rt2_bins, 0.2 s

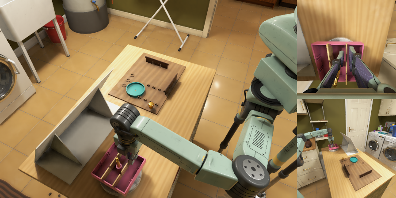R 746 -2 98, -1 1 -100, -69 72 1, 12. Base. Camera 792 363 861, -19 -62 -76, -96 29 0

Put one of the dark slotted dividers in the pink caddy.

0 128 128 128 128 128 128 217 128 128 128
